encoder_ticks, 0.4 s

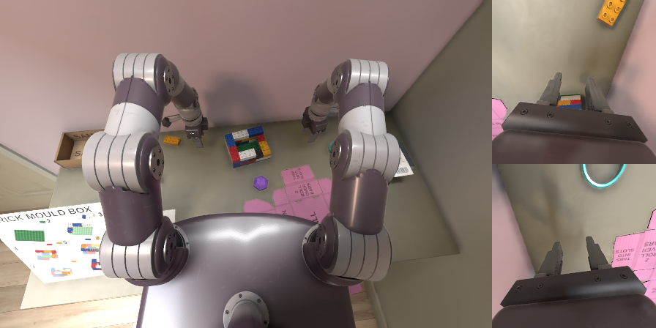R joints 8 62 9 76 0 33 -115, 535 -256 69, 0 0 -100, -96 -29 0, 46. L joints -1 44 30 78 1 29 -88, 496 179 95, 0 -1 -100, 100 2 0, 46. Torso joints 789. Base. Head 0 63. Camera 7 -1 844, 45 0 -89, 0 -100 0
2140,2758,2151,2910,2051,2420,739,46,2036,2544,2384,2934,2059,2374,1042,46,789,0,0,2048,2047,2764

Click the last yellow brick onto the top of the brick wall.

2140,2758,2151,2910,2051,2421,739,46,2165,2612,2342,2851,2049,2428,832,46,789,0,0,2048,2047,2764
